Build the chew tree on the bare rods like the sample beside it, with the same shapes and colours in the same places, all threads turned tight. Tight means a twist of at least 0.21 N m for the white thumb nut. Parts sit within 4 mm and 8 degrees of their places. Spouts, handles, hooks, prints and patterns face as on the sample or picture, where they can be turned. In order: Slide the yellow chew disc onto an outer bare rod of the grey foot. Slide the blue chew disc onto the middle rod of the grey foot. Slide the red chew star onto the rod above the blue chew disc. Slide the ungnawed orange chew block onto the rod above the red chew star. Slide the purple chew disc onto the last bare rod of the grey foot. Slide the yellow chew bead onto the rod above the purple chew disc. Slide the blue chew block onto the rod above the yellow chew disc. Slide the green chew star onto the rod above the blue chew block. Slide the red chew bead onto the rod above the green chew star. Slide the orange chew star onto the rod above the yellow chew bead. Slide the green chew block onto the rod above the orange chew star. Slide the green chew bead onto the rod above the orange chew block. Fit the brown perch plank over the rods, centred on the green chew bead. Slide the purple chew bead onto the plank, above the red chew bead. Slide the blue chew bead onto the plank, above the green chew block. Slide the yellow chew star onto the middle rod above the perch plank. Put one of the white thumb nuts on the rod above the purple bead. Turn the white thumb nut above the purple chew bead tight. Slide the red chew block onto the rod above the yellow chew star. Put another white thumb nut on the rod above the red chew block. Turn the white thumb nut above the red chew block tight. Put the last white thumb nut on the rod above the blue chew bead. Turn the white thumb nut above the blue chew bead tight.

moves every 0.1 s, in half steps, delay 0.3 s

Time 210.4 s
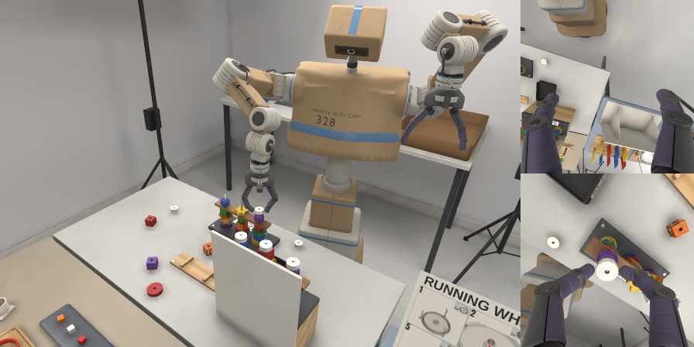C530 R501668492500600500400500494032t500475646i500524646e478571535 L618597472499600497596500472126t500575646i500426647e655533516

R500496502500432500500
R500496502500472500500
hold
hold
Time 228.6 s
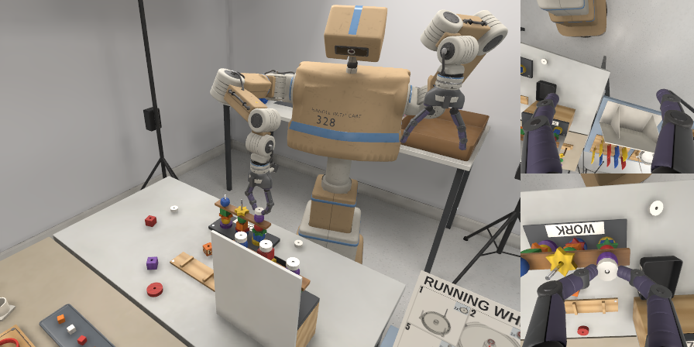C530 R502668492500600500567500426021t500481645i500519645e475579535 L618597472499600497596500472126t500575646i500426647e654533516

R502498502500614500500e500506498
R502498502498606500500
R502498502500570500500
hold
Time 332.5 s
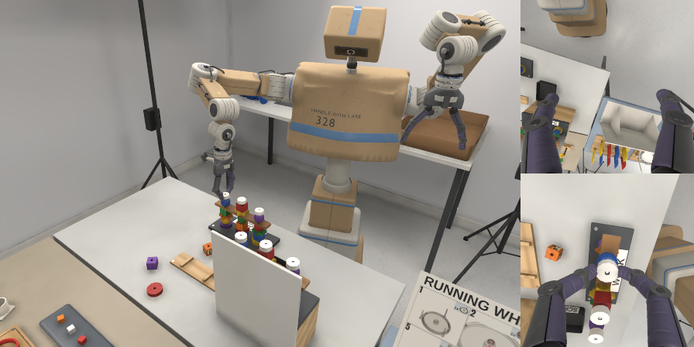C530 R471668515501600500567500574022t500481645i500519646e452579561 L617597472499600497596500472126t500575646i500426647e654534516

R500494500500612500500t500514495i500476490
R500496500500614502500i500477490
R500496500500612502500t500513495i500478491e503504494
R500496500500612500500t500512495i500479492e504492496
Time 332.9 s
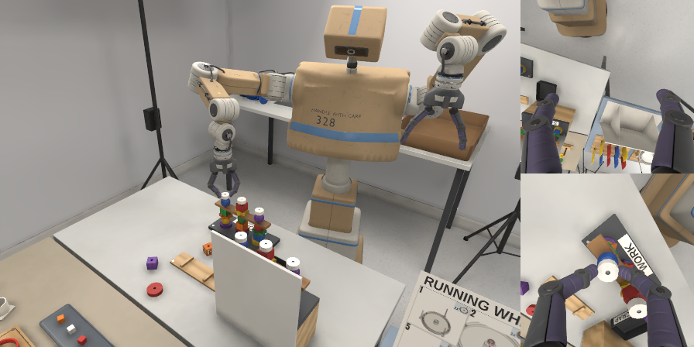C530 R471668515501600500599499513022t500481645i500519646e452579561 L617597472499600497596500472126t500575646i500426647e654534516

R500496500500614500500t500511496i500480493
R500496500500614500500i500481493e502500496
R500496500500612502500t500511496
R500496500500614502500i500482493e502498496
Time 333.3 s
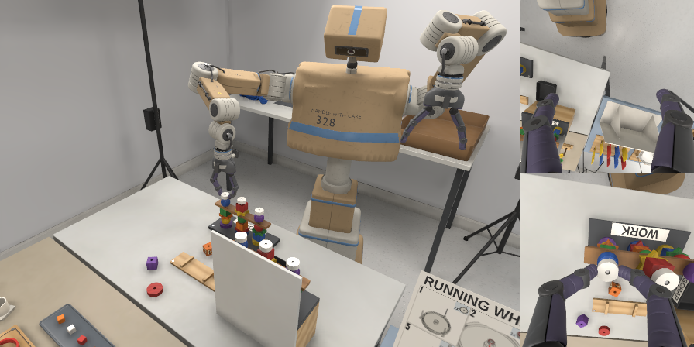C530 R471668515501600500579500438022t500481645i500519646e452579561 L617597472499600498596500472126t500575646i500426647e654534516

R498496500500614500500
R498496502500614500500t500511496i500483494
R498496502500614500500e502496498
R500496502500606502500
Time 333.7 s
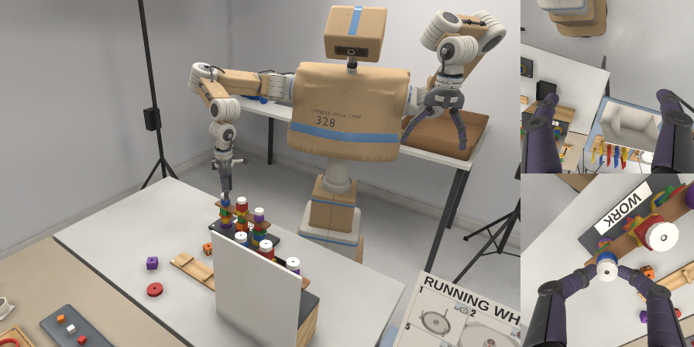C530 R472668515500600500512500401022t500480646i500519646e452580560 L617597472499600497596500472126t500575646i500426647e654534516

R500496502500568502500i500484494
R500496502500528500500
hold
hold
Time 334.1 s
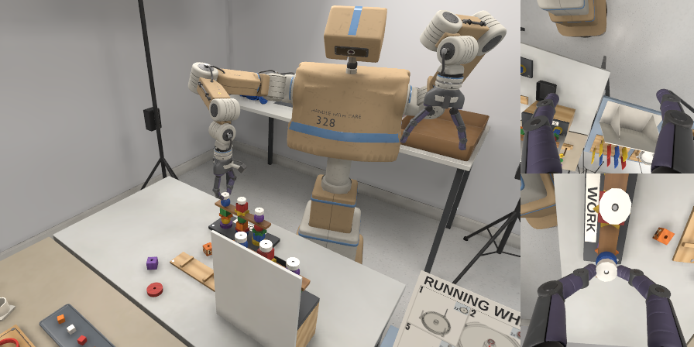C530 R471668514500600500438500421022t500479646i500518646e452580560 L617597472499600497596500472126t500575646i500426647e654534516

R500496502500492500500t500509497i500489496
R500496502500478500500t500503499i500496499e504490496
R500496504500442500500t500499500i500501500
R500496504500408500500t500497500i500503500
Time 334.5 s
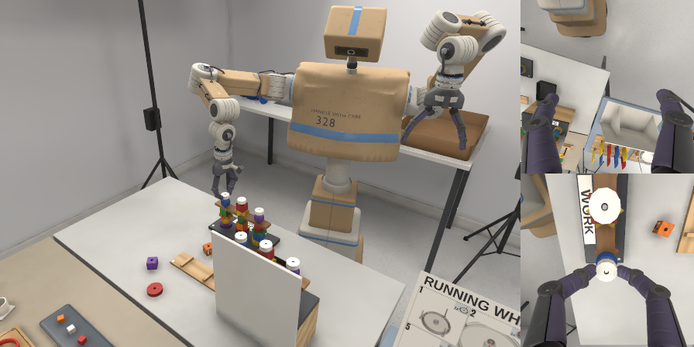C530 R471668514500600500437501422023t500479646i500518646e452580561 L617597472499600497596500472126t500575646i500426647e654534516

R502496504500390500500t500497500i500504500
R502496500498386500500e507488495
R504496500498388500500t500499500
R504496502500388500500i500501500
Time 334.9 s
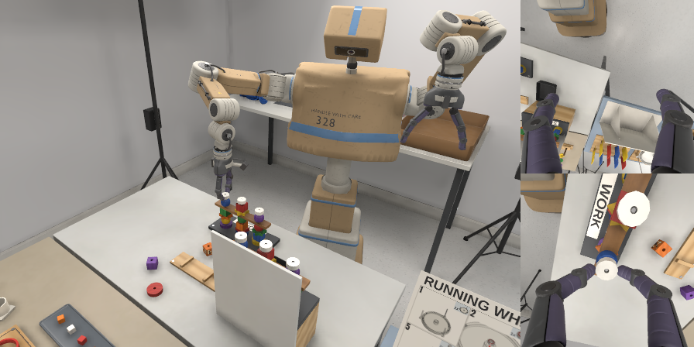C530 R471668515500600500477501403028t500476646i500521647e452579561 L617597472499600497596500472126t500575646i500426647e654534516

R504498502500386500500i500502500
R502498502500384500500e509486493
R502498502500386500500e502496496
R502496502500386500500
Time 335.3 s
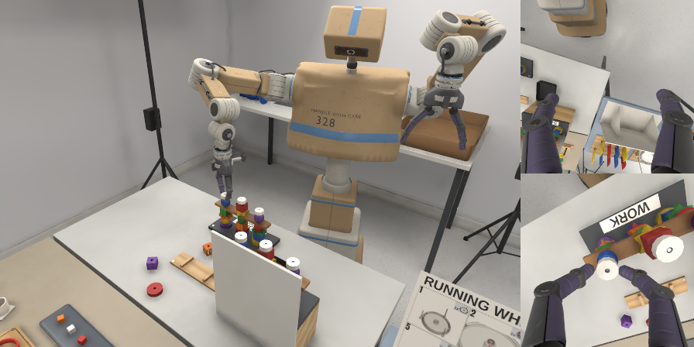C530 R471668515500600500553500415032t500475646i500523646e453577561 L617597472499600497596500472126t500575646i500426647e654534516

R502496502500388500500
R502496502498388500500
R502496502498388500500e500504498
R502496502500388502500
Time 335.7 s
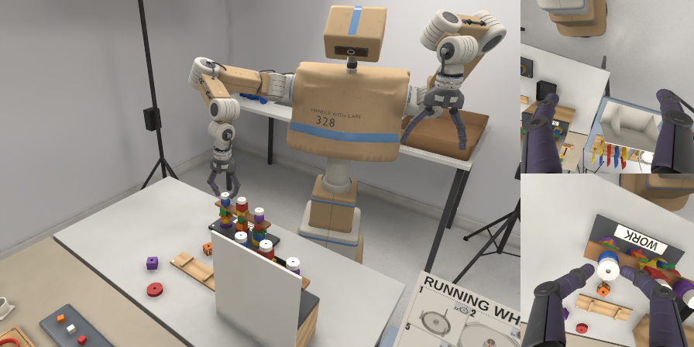C530 R471668515501600501599499490033t500475646i500524647e454575560 L617597472499600497596500472126t500575646i500426647e654534516

R502498502500386502500
R504498500500388500500
R504496502500388500500e500504496
R502496502500386500500
